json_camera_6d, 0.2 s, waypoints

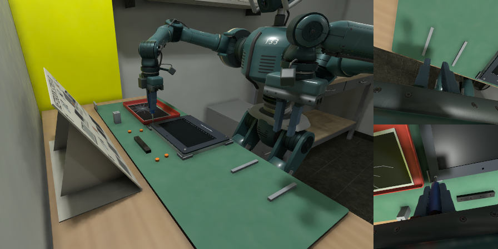R -137 -73 848, -2 91 41, 58 34 -74, 17. L 227 9 501, -2 91 41, -65 -32 68, 22. Base. Camera 392, 2 -91 -41
{"right": {"position": [-0.137, -0.073, 0.848], "rotation": [0.817, -0.222, 0.533, 0.577, 0.344, -0.741], "gripper": 0.017}, "left": {"position": [0.227, 0.009, 0.501], "rotation": [-0.756, 0.257, -0.602, -0.655, -0.321, 0.684], "gripper": 0.022}, "base": [0.000, 0.000, 0.000]}

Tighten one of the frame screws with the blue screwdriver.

{"right": {"position": [-0.137, -0.070, 0.850], "rotation": [0.989, -0.040, 0.139, 0.143, 0.408, -0.902], "gripper": 0.000}, "left": {"position": [0.227, 0.010, 0.501], "rotation": [-0.756, 0.258, -0.602, -0.654, -0.321, 0.685], "gripper": 0.022}, "base": [0.000, 0.000, 0.000]}
